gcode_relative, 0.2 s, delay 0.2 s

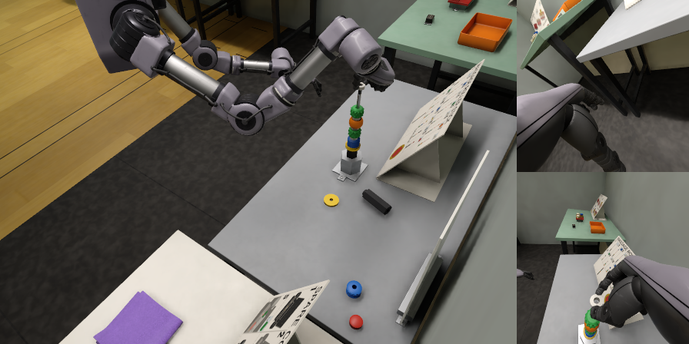R 617 -352 1066, -13 40 -91, 98 19 -6, 11, tips 17 26 125, 21 59 126, 5 44 67, -12 41 60, -27 39 54. L 613 171 668, 0 0 -100, -100 0 0, 96, tips 15 12 123, 26 -105 124, 5 -106 125, -16 -106 122, -40 -102 103. Base. Camera 194 -1187 1705, 8 68 -73, 97 -21 -8

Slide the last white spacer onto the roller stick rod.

T1 G91 G1 X0.1 Y0.2 Z-4.3 A0.0 B0.0 C0.0 S0.0
